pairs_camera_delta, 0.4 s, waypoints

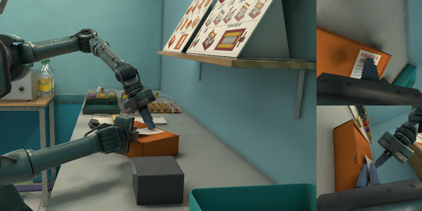R -85 84 1003, 24 -3 97, 17 -98 -7, 6. L -25 72 1069, 44 89 -9, 69 -40 -61, 0. Base. Camera 361, 4 -98 -19

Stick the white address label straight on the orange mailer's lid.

R: position x=-3 y=+2 z=-7 rotation rx=+0.0 ry=-0.3 rz=+0.3 grip=+2 | L: position x=+0 y=+5 z=+2 rotation rx=+0.3 ry=-0.1 rz=+0.3 | base forward=+0 left=+0 turn_left=+0.0
